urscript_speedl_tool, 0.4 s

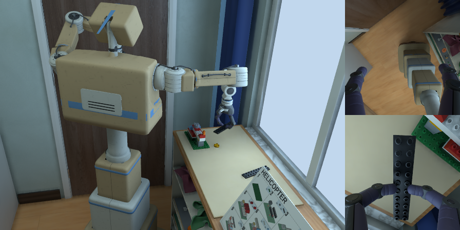R 314 875 1534, 1 100 1, -71 0 70, 17, tips 0 -17 130, 0 16 131. L -300 675 1739, 0 100 0, 95 0 -30, 126, tips 0 75 146, 0 -74 147. Base. Camera 1857, 1 46 89, 100 -3 0

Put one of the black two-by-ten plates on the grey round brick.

speedl(in_tool([0.108, 0.221, -0.075, -0.01, 0.00, -1.59]), a=5) # right
rq_move(251) # right
set_thumb([0.000, 0.000, 0.000]) # right
set_index([0.000, 0.000, 0.000]) # right
speedl(in_tool([0.001, 0.000, 0.000, 0.00, 0.00, 0.00]), a=5) # left
rq_move(0) # left
set_thumb([0.000, 0.000, 0.000]) # left
set_index([0.000, 0.000, 0.000]) # left
set_base([0.000, 0.000, 0.000])
